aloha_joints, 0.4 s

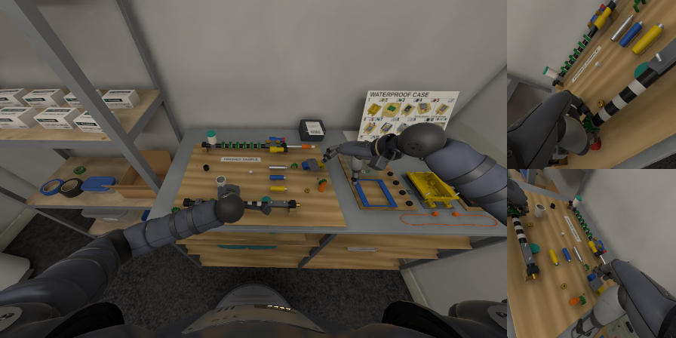R joints 37 71 -35 119 75 -64 6, 477 -284 203, 1 0 -100, 83 56 0, 96, tips 15 -12 123, 21 106 124, 4 106 125, -13 107 122, -28 104 102. L joints 34 26 -69 120 1 -103 62, 434 83 53, 4 22 -98, -100 1 -4, 9, tips 13 -33 122, 14 -70 124, 6 -45 63, -10 -43 56, -22 -42 51. Torso joints 784. Base. Head 0 50. Camera 121 -1 631, 65 0 -76, 0 -100 0
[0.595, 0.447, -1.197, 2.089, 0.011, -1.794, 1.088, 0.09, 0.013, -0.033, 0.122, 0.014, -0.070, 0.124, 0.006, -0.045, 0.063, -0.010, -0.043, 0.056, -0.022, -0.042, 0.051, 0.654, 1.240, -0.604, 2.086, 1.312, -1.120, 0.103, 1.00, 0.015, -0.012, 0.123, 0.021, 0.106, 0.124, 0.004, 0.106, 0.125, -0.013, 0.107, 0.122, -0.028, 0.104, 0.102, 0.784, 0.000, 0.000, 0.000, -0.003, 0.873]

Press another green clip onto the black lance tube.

[0.583, 0.456, -1.201, 2.047, 0.017, -1.749, 1.088, 0.00, 0.022, -0.077, 0.095, 0.026, -0.018, 0.094, 0.006, -0.044, 0.063, -0.010, -0.043, 0.056, -0.022, -0.042, 0.051, 0.655, 1.240, -0.603, 2.086, 1.312, -1.121, 0.104, 1.00, 0.015, -0.012, 0.123, 0.021, 0.106, 0.124, 0.004, 0.106, 0.125, -0.013, 0.107, 0.122, -0.028, 0.104, 0.102, 0.782, 0.000, 0.000, 0.000, 0.000, 0.873]
